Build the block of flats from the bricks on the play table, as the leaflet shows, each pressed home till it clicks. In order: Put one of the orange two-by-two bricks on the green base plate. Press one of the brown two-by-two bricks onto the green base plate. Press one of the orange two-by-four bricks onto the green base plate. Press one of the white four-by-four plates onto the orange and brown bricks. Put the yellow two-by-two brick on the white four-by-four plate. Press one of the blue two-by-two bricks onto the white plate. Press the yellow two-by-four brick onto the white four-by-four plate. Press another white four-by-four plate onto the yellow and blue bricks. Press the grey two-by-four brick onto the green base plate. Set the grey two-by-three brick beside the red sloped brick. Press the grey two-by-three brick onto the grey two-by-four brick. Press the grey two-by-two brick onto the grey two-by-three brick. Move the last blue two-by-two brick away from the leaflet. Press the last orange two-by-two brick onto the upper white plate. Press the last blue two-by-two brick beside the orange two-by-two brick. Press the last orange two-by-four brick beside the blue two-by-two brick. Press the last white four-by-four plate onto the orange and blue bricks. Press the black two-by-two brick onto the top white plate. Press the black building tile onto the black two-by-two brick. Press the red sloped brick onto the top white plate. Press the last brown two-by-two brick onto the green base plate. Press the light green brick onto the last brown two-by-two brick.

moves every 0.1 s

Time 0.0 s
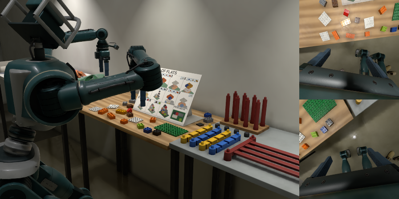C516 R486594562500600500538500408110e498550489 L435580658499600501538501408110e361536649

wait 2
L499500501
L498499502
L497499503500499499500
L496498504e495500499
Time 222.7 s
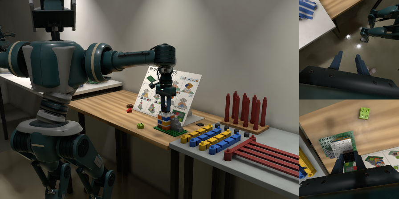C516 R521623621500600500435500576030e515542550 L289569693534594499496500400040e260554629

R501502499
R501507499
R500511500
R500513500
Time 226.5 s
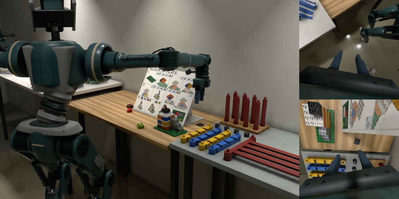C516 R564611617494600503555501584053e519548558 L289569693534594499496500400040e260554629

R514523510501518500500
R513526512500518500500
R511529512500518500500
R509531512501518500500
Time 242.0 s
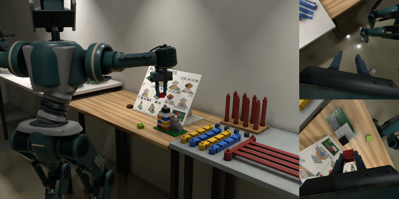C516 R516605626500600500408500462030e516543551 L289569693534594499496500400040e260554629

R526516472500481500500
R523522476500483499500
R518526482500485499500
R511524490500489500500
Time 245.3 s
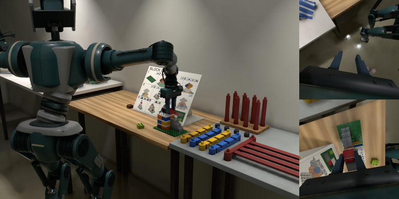C516 R527623615500600500425500434030e513539547 L288569693534594499496500400040e260554629

hold
hold
R500501500500500500510
R500499501
R500489501e498502496
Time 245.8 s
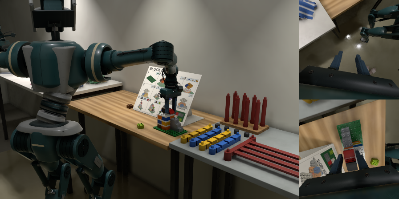C516 R527623615500600500425500434040e513539547 L289569693534594499496500400040e260554629

R499480500
R499485501
R499496502
hold
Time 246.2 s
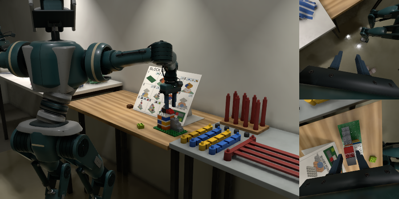C516 R526618615500600500425500434040e512539546 L289569693534594499496500400040e260554629

hold
R499500500
R500500500500500500472
R500500500
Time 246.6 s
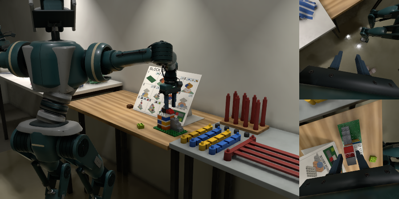C516 R526618616500600500425500434036e512539546 L289569693534594499496500400040e260554629

hold
hold
hold
hold
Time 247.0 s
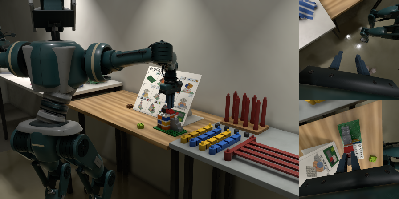C516 R526618616500600500425500434012e512539546 L289569693534594499496500400040e260554629

R500502500
R500504500
R500507500
R500508500
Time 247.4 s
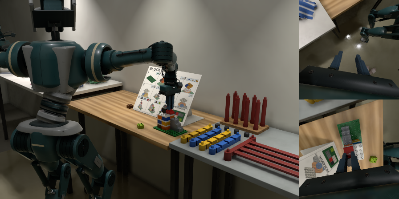C516 R526619616500600500425500434012e512539546 L288569693534594499496500400040e260554629

R500508500
R501509500
R500508500
R500509500
R500510500
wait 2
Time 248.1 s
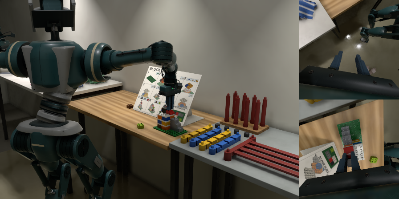C516 R526620616501600500425501434012e512539547 L288569693534594499496500400040e260554629

R500505500
R500501500
R500498500
R500496500
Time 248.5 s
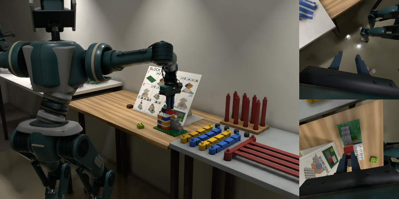C516 R526620616500600500425500434012e512539546 L289569693534594499496500400040e260554629

R501496499
R501498499500500500528
hold
hold
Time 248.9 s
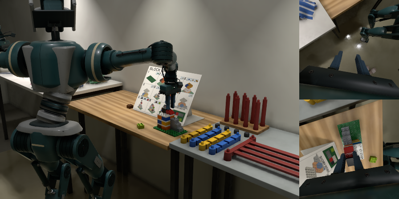C516 R526619615500600500425500434023e512539546 L289569693534594499496500400040e260554629

hold
hold
hold
R500501500
R500507499
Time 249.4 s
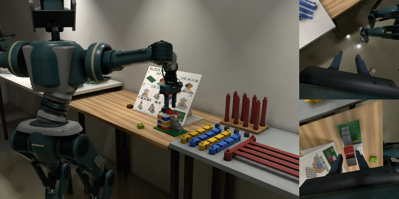C516 R526619615500600500425500434040e512539546 L289569693534594499496500400040e260554629

R500512499
R500511500
R500507501
hold
